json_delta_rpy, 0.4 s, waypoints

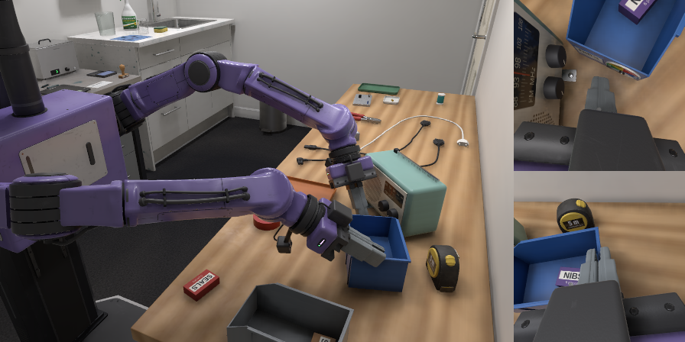R 797 37 81, 83 25 -50, 29 -96 0, 5. L 744 222 31, 44 -36 -82, -81 -55 -20, 0. Camera 841 -512 520, -38 80 -47, 90 43 -1

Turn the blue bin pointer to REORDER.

{"right": {"position": {"x": 0.3, "y": -0.2, "z": -1.3}, "rotation": {"roll": 0.0, "pitch": 0.0, "yaw": -0.1}, "grip": 0.00}, "left": {"position": {"x": 4.2, "y": -7.3, "z": -3.6}, "rotation": {"roll": 0.0, "pitch": -0.1, "yaw": 0.0}}}
